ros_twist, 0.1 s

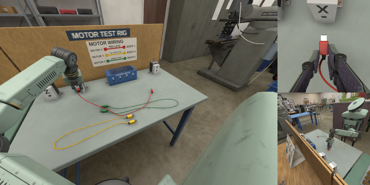R 844 -43 979, 37 4 -93, -10 -99 -9, 17. Base. Camera 224 -53 1340, 62 -48 -62, -61 -79 0

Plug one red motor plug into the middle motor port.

twist: {linear: {x: 0.099, y: 0.024, z: -0.062}, angular: {x: 0.14, y: 0.04, z: -0.17}}
gripper: {position: 0.000}
cmd_vel: {linear: {x: 0.000, y: 0.000}, angular: {z: 0.00}}
